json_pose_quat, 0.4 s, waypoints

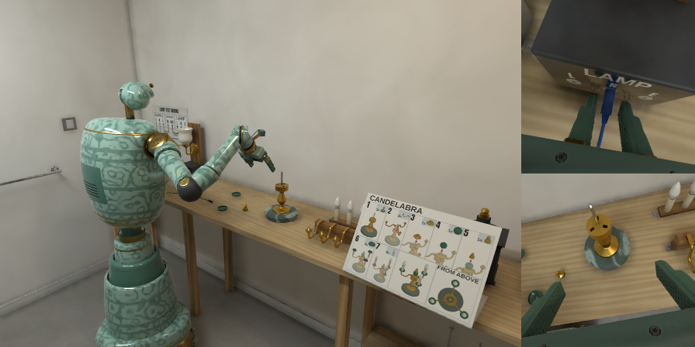R 337 -555 306, 64 1 -77, 1 -100 -1, 110. L 563 306 50, 60 -1 -80, 0 -100 1, 27. Base. Camera -751 -1437 726, 74 60 -31, 63 -78 -1
{"right": {"position": [0.337, -0.555, 0.306], "rotation": [0.004, -0.941, -0.002, -0.338], "gripper": 0.110}, "left": {"position": [0.563, 0.306, 0.050], "rotation": [0.006, 0.949, 0.000, 0.314], "gripper": 0.027}, "base": [0.000, 0.000, 0.000]}

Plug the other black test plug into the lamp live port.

{"left": {"position": [0.526, 0.288, 0.094], "rotation": [0.021, 0.948, -0.047, 0.314], "gripper": 0.031}}
